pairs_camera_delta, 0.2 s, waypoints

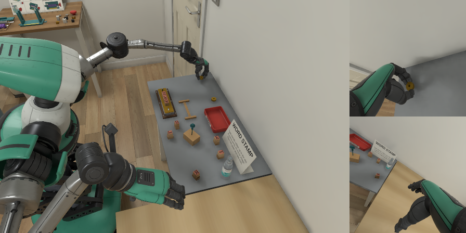R -47 200 557, 1 69 72, 99 -8 6, 96, tips 15 -12 123, 21 106 124, 4 106 125, -13 107 122, -28 104 102. L 149 -226 1238, 2 70 71, -80 44 -41, 18, tips 15 -30 124, 24 -63 125, 6 -63 125, -9 -40 62, -21 -40 56. Camera 765, -1 -69 -72

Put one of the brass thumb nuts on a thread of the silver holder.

R: position x=+0 y=+0 z=+0 rotation rx=+0.0 ry=+0.1 rz=-0.1 | L: position x=-16 y=-17 z=-29 rotation rx=+0.0 ry=-2.2 rz=-2.2 grip=-15 thumb thumb_x=+1 thumb_y=-13 thumb_z=-4 index index_x=-1 index_y=+7 index_z=-2 middle middle_x=+0 middle_y=+7 middle_z=-3 ring ring_x=+0 ring_y=+0 ring_z=-2 little little_x=+0 little_y=+0 little_z=-2
